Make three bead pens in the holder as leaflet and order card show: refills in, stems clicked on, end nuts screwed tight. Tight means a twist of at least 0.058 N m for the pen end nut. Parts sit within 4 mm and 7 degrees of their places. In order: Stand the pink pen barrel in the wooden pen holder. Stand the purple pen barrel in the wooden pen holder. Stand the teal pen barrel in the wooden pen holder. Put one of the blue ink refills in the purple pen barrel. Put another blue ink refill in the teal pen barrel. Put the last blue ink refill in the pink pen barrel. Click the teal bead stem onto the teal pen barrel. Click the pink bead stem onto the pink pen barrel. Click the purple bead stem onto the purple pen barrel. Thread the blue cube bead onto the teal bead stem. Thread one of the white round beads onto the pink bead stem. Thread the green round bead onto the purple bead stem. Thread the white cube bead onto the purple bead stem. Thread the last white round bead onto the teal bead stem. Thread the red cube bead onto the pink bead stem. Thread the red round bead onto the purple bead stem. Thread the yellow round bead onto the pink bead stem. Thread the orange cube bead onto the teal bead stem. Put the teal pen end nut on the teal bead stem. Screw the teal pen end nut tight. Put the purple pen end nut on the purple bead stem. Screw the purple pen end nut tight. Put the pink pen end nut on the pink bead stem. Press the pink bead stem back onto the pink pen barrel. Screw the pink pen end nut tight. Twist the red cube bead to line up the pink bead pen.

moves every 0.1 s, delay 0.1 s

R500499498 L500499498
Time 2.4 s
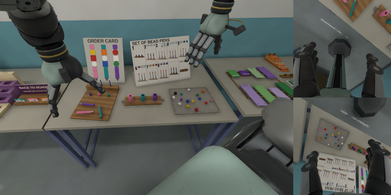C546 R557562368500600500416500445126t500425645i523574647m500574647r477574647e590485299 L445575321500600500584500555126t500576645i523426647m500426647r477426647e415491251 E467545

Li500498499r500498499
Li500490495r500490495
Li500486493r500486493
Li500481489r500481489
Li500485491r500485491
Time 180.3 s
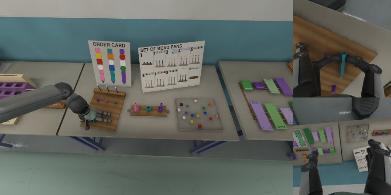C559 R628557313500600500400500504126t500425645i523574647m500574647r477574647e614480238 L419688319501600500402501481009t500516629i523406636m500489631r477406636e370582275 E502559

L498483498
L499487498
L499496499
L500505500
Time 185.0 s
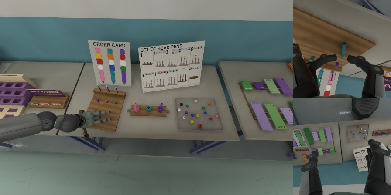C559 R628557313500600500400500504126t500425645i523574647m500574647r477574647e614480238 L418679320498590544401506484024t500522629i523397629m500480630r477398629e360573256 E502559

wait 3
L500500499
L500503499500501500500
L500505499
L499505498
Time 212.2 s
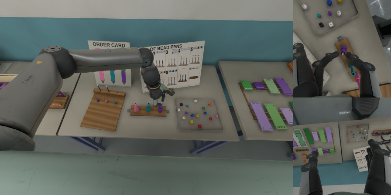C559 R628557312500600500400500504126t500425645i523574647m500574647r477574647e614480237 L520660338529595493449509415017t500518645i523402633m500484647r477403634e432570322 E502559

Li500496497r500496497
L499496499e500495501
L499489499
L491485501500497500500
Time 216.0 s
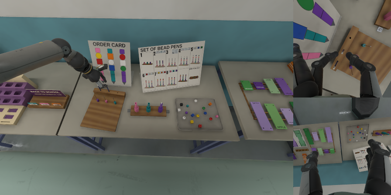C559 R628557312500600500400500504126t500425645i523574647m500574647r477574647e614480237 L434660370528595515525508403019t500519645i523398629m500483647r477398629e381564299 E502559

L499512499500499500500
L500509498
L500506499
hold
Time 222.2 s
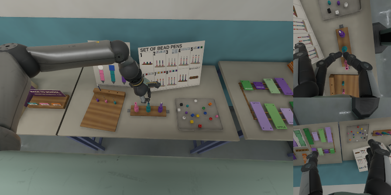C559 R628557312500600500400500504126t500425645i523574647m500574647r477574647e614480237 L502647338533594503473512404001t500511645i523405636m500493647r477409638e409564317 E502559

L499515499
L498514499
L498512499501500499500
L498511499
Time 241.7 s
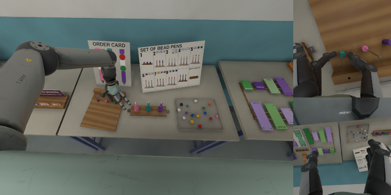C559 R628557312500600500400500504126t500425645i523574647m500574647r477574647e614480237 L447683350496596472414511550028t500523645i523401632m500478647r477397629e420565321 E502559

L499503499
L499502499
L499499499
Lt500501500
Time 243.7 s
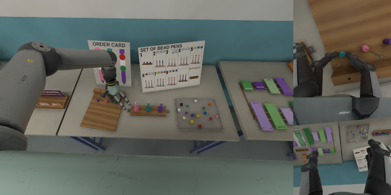C559 R628557312500600500400500504126t500425645i523574647m500574647r477574647e614480237 L447683350496596472414511550018t500519645i523401632m500483647r477397629e421566321 E502559

Lt500495500m500505500
Lt500496499m500507498
Lt500487494i500499499m500520490r500505504
Lt500479489i500503502m500532481r500506505
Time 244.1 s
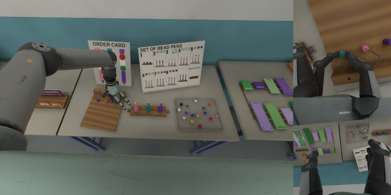C559 R628557312500600500400500504126t500425645i523574647m500574647r477574647e614480237 L447683350496596472414511550011t500515645i523401632m500486647r477397629e421566321 E502559

Lt500476487i500505504m500535478r500506505
Li500505504m500535478r500506505
L499498499i500504503r500506505
L499488499r500507505
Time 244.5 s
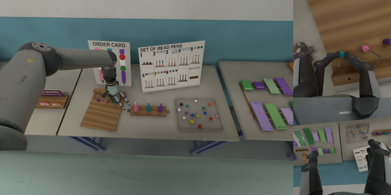C559 R628557312500600500400500504126t500425645i523574647m500574647r477574647e614480237 L447683350496596472414511550008t500514644i523407637m500488646r477403634e421566321 E502559

L500475498500497500500i500502501r500507504
L504463498501489500500
L509457498502479499500i500501501r500506504
L516460497502473497500i500504502r500507504
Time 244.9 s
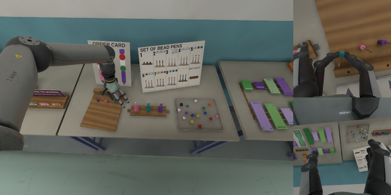C559 R628557312500600500400500504126t500425645i523574647m500574647r477574647e614480237 L448676350497596472412510546008t500513644i523411640m500488646r477412640e416560320 E502559

L522467496501470496500
L527473496500469495500r500502501
L531479495499469495500i500504502r500502501e486500493
L536482494499468496500
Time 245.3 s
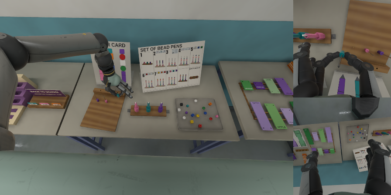C559 R628557312500600500400500504126t500425645i523574647m500574647r477574647e614480237 L458659350513597478401514502008t500513644i523415642m500488646r477419644e404556316 E502559

L539484493498469498500i500504502
L543487490497469499500
L547489487497469500500i500503501r500501500
L546492485498470501500
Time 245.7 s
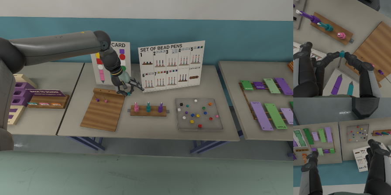C559 R628557312500600500400500504126t500425645i523574647m500574647r477574647e614480237 L476652348525596486412516456008t500513644i523419644m500488646r477420644e403558315 E502559

L543495483498472502500i500503501r500501500e521508508
L535499484497476502500e520506507
L526502488498480501500
L513506492499486499500
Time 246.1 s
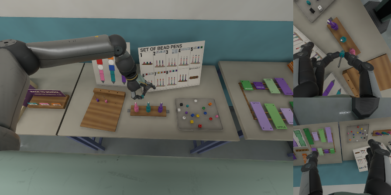C559 R628557312500600500400500504126t500425645i523574647m500574647r477574647e614480237 L494650342526596493437512423008t500513644i523422645m500488646r477421645e410562318 E502559

L505508495499491499500
L500506498
L499502499500499499500
hold
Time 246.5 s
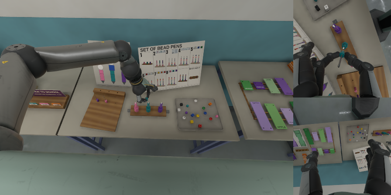C559 R628557312500600500400500504126t500425645i523574647m500574647r477574647e614480237 L499652340527596496449511414008t500513644i523422645m500488646r477421645e412566318 E502559

L499499499500500500500
hold
hold
hold
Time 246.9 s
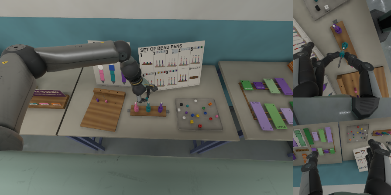C559 R628557312500600500400500504126t500425645i523574647m500574647r477574647e614480237 L499652340528596496450511414008t500513644i523422645m500488646r477421645e412566318 E502559

hold
L499500498
L501501497
L503503496
L503503496
L503503497499500500500
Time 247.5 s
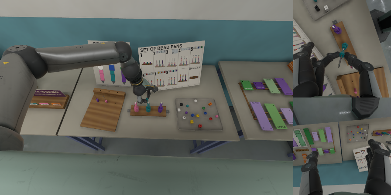C559 R628557312500600500400500504126t500425645i523574647m500574647r477574647e614480237 L499653339528596496450511414008t500513644i523422645m500488646r477421645e413566318 E502559

L503502497
L502502497
L500503498
L499504499
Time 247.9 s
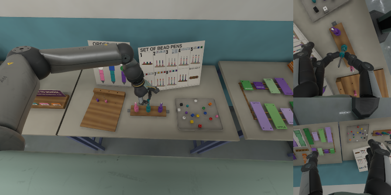C559 R628557312500600500400500504126t500425645i523574647m500574647r477574647e614480237 L501655338528596495450510414008t500513644i523422645m500488646r477421645e414567318 E502559

L499505499
L499505498
L499504498
L499504499
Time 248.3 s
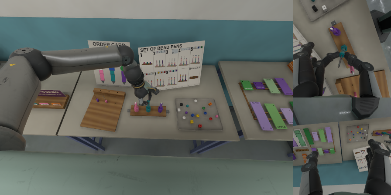C559 R628557312500600500400500504126t500425645i523574647m500574647r477574647e614480237 L501657338528596495450510414008t500513644i523422645m500488646r477421645e414569318 E502559

L499504499
L499499499
hold
hold
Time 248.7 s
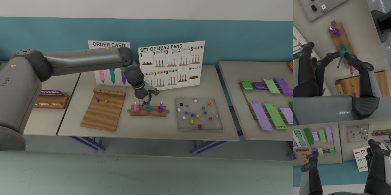C559 R628557312500600500400500504126t500425645i523574647m500574647r477574647e614480237 L501658338528596495450510414008t500513644i523422645m500488646r477421645e414569318 E502559

hold
hold
hold
L499500499
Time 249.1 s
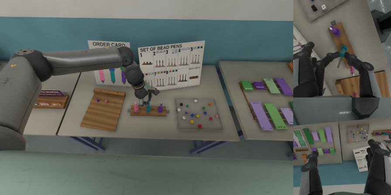C559 R628557312500600500400500504126t500425645i523574647m500574647r477574647e614480237 L501658338528596495450510414008t500513644i523422645m500488646r477421645e414569318 E502559

L499502499
L499505499
L499508499
L499509499
L498509499
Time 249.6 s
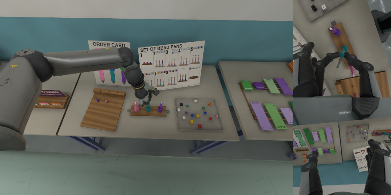C559 R628557312500600500400500504126t500425645i523574647m500574647r477574647e614480237 L501659338528596495450510414007t500513644i523422645m500488646r477421645e415570318 E502559

L498507499
L498503498500500501500t500479490m500536478r500501500
L499500497501500501500
L499499497
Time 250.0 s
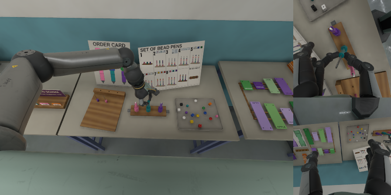C559 R628557313500600500400500504126t500425645i523574647m500574647r477574647e614481238 L501659339528596495449511414007t500512643i523422645m500487646r477421645e415570319 E502559

Lt500478489
hold
hold
Lt500483492m500528485
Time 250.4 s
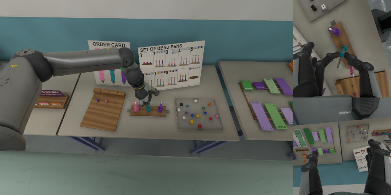C559 R628557312500600500400500504126t500425645i523574647m500574647r477574647e614480237 L501658338527596496449511414008t500513644i523422645m500487646r477422645e414570318 E502559

Lt500494498m500510496
Lt500501500m500500501
Lm500499500
Lt500501500
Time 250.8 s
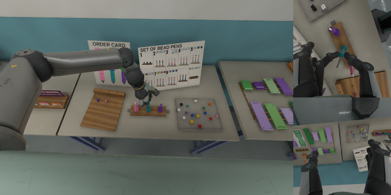C559 R628557312500600500400500504126t500425645i523574647m500574647r477574647e614480237 L501658338527596496449511414009t500513644i523422645m500486647r477422645e414570318 E502559

Lt500501500
Lt500503500i500498499m500498499r500498499
Lt500508500i500491495m500493499r500491496
Lt500510501i500486492m500492500r500487493
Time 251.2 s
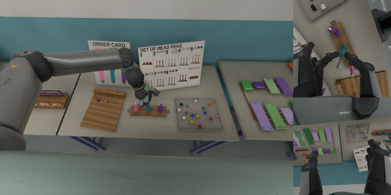C559 R628557312500600500400500504126t500425645i523574647m500574647r477574647e614480237 L501659338527596496449511414013t500516644i523422645m500484647r477422645e414570318 E502559

Lt500506501i500486492m500495501r500483490
L499498499i500489493r500485490
L499492499i500491494
L499483499i500492494r500494495
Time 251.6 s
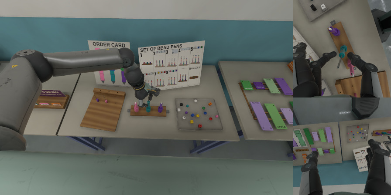C559 R628557312500600500400500504126t500425645i523574647m500574647r477574647e614480237 L501659338527596496449511414028t500523645i523408637m500478647r477407636e414570318 E502559

L500471498i500493495r500496497
L498463498500501500500
L491465504500507501500e497473504
L480476509499516501500e496466504
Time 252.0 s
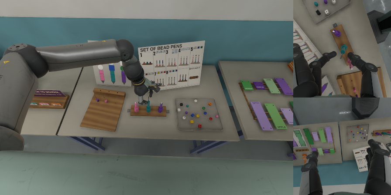C559 R628557312500600500400500504126t500425645i523574647m500574647r477574647e614480237 L501647338527596496449511415028t500523645i523398629m500477647r477398629e413564319 E502559

L465497517497525500500r500499499e493478500
L454515523496530498500i500498498e494492499
L449522522496533496500e497498499
L448521520498534496500e502498500
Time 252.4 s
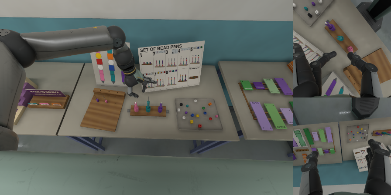C559 R628557312500600500400500504126t500425645i523574647m500574647r477574647e614480237 L487645344524596484423509437028t500523645i523399631m500477647r477399630e410555319 E502559

L449518515500534497500r500498498e506494501
L450516510502534498500e507492503
L448513507504534499500
L445512505505534500500
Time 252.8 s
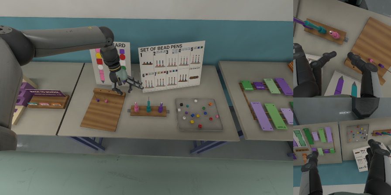C559 R628557312500600500400500504126t500425645i523574647m500574647r477574647e614480237 L466654350518594471402513482028t500523645i523399631m500477647r477399631e411553319 E502559

L447509503505530501500
L450508501504527502500
L458507500503524502500
L467507500501520502500
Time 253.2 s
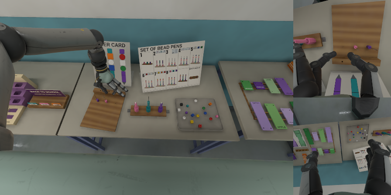C559 R628557312500600500400500504126t500425645i523574647m500574647r477574647e614480237 L442658352504596472405512528028t500523645i523399631m500477647r477399631e407549318 E502559

L481508499500513501500
L491509499500508501500
L497506499
L499502499500501500500
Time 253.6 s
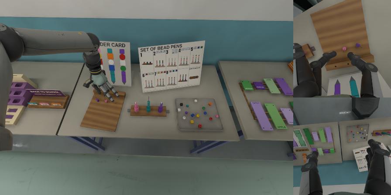C559 R628557312500600500400500504126t500425645i523574647m500574647r477574647e614480237 L433662353497596472413511549028t500523645i523399631m500477647r477399631e407549318 E502559

hold
hold
hold
hold
hold
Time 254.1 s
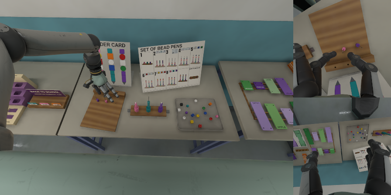C559 R628557312500600500400500504126t500425645i523574647m500574647r477574647e614480237 L432663353496596472414511550028t500523645i523399631m500477647r477399631e408550318 E502559

L500505499
L500513499
L499520499
L499523500
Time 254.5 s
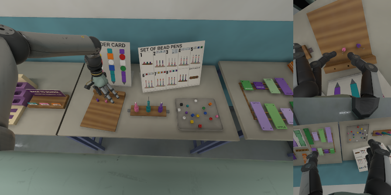C559 R628557312500600500400500504126t500425645i523574647m500574647r477574647e614480237 L433667353496596472414511549028t500523645i523399631m500477647r477399631e409552318 E502559

L500524499
L500523499
L500519500
L500515499e506518499
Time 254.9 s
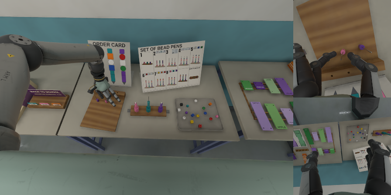C559 R628557312500600500400500504126t500425645i523574647m500574647r477574647e614480237 L432677352496596472414511549028t500523645i523399631m500477647r477399631e412559319 E502559

L500512499e505516498
L498508499
L499504499
hold
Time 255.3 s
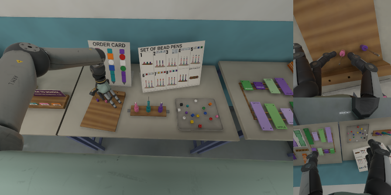C559 R628557312500600500400500504126t500425645i523574647m500574647r477574647e614480237 L433682353496596472414511549028t500523645i523399631m500477647r477399631e414565319 E502559

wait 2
L499500499
L499503499
L500504499
L500504499
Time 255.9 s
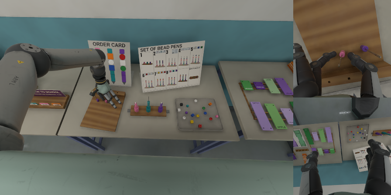C559 R628557312500600500400500504126t500425645i523574647m500574647r477574647e614480237 L432683353496596472414511549028t500523645i523399631m500477647r477399631e414566319 E502559

L500503499
L500499499
Lt500501500
hold
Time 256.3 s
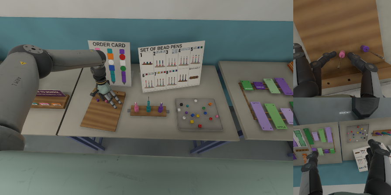C559 R628557312500600500400500504126t500425645i523574647m500574647r477574647e614480237 L432684353496596472414511549028t500523645i523399631m500477647r477399631e415566319 E502559

hold
hold
hold
L499498498t500499500i500498498m500502499r500498498
L499497498t500496500m500506499
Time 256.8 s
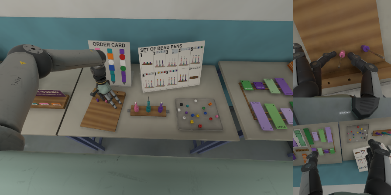C559 R628557312500600500400500504126t500425645i523574647m500574647r477574647e614480237 L433684353496596472414511549028t500523645i523399631m500477647r477399631e415566319 E502559

Lm500506500
Lt500496500i500498498
Lt500496500m500504500
Lt500496500m500505500
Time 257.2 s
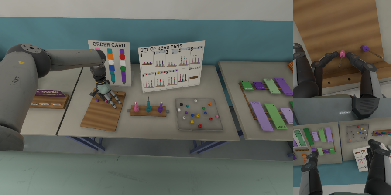C559 R628557312500600500400500504126t500425645i523574647m500574647r477574647e614480237 L433683352496596472414511549019t500520645i523400631m500483647r477400631e415566319 E502559

Lt500496500m500505500
Lt500496500m500505500
Lt500499500m500502499
Lt500491496i500499499m500515493r500499499
Lt500482492i500502502m500528485r500502502
